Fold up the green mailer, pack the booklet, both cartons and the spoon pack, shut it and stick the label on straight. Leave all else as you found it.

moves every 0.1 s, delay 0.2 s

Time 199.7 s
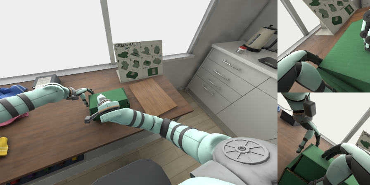C549 R454612321471595512467478592062t512503604i518575606m504580605e541610294 L431623340534594496490500401078t513509604i518425607m504413605e387560253 E478539

R501507497m499492500e501496506
R501507498500500499500m499493500e504496506 L500497499i500498499
R502505499m500494500e503497504 L494491500500499500500
R501502499 L488484500
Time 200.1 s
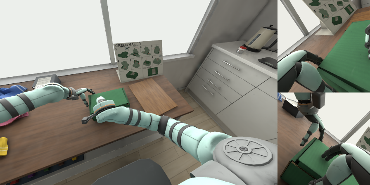C549 R454616320478597510466482592059t512503604i518575606m503575605e541608296 L431623340534594496489500401081t513509604i518414605m504413605e387560253 E478539

R501497499 L488478499500499500500
R501491499 L490472497e494484495
R501478500m500501500e494490510 L491467495
R501469499m500504500e491486514 L493468493i500496499
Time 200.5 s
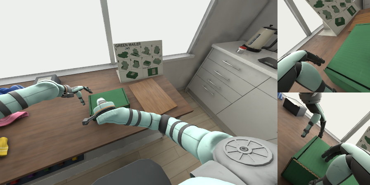C549 R454617320478597511466482592057t512503604i518575606m503571605e540608296 L426616340534594497491500400081t513509604i518416606m504413605e384554251 E478539

R501478499e493491507 L496479495
Rm500503500e497497502
hold
R501499500
